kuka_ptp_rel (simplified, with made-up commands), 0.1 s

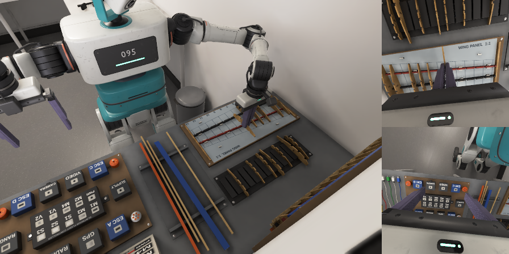R joints 116 79 -77 131 -59 114 -120, 270 -316 1052, 0 0 -100, 0 100 0, 128. L joints 60 70 -56 113 -98 98 41, 408 355 872, 1 0 -100, 4 -100 0, 3. Torso joints 314. Base. Camera 799 -117 1535, -56 30 -77, 47 88 1

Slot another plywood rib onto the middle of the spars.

R: PTP_REL {A1 -0.06, A2 -0.07, A3 -0.05, A4 -0.10, A5 -0.08, A6 -0.02, A7 -0.05}
L: PTP_REL {A1 -1.76, A2 3.56, A3 -0.11, A4 2.14, A5 0.64, A6 -2.49, A7 -0.78}
L: GRIP(0.3)
